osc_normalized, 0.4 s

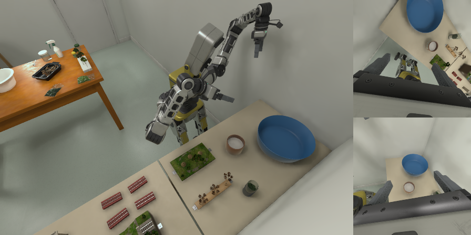R 355 -112 533, 40 73 -55, 91 -25 32, 110. L 260 304 529, 26 -11 -96, 33 -92 20, 110. Base. Camera 681 -613 1095, -51 36 -78, 64 77 -7

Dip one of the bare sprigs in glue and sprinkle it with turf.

[0.003, 0.003, -0.002, 0.000, 0.000, 0.000, -1.00, -0.001, 0.004, 0.000, 0.000, 0.000, 0.000, -1.00, 0.014, 0.000, -0.049]
